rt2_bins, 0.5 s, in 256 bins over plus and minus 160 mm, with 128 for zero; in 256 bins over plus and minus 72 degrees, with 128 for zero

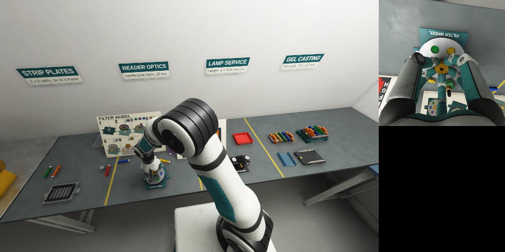R 409 336 929, 1 0 -100, 74 67 0, 23, tips 0 -20 145, 19 -6 146, 11 15 146, -11 16 146, -19 -6 145. Base. Head -8 45. Camera 22 178 1686, 70 -10 -71, -14 -99 0

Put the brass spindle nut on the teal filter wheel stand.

0 128 128 128 128 128 29 243 128 128 128 128 128 128 128 130 129 128 128 128 128 128 127 128 128 128 128 128
